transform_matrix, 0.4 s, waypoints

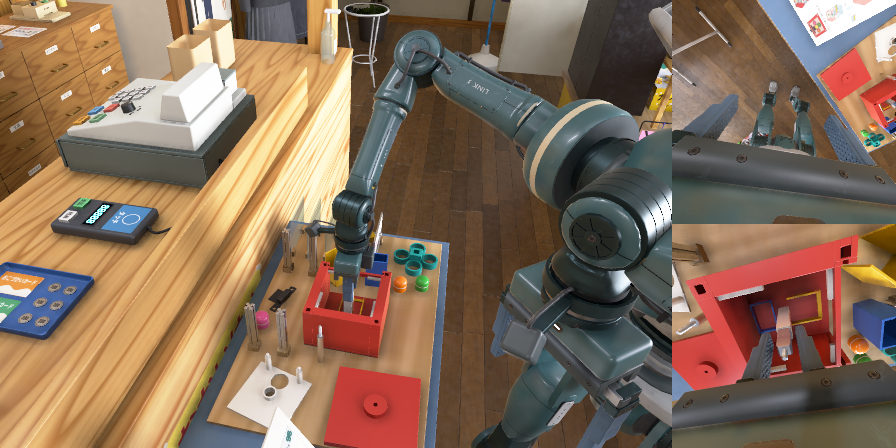R 362 -403 117, 0 0 -100, -61 -79 0, 30. L 406 94 448, 0 0 -100, 0 -100 0, 110. Base. Camera 717 275 876, -34 -72 -61, -91 42 1
right matrix: 0.794 -0.607 -0.002 0.362 -0.607 -0.794 0.003 -0.403 -0.003 -0.001 -1.000 0.117; gripper: 0.030
left matrix: 1.000 0.002 0.000 0.406 0.002 -1.000 0.000 0.094 0.000 0.000 -1.000 0.448; gripper: 0.110
base: 0.000 0.000 0.000

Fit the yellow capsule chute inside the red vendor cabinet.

right matrix: 0.777 -0.630 0.000 0.358 -0.630 -0.777 0.002 -0.410 -0.002 -0.002 -1.000 0.180
left matrix: 1.000 0.002 0.001 0.406 0.002 -1.000 0.000 0.094 0.001 0.000 -1.000 0.448
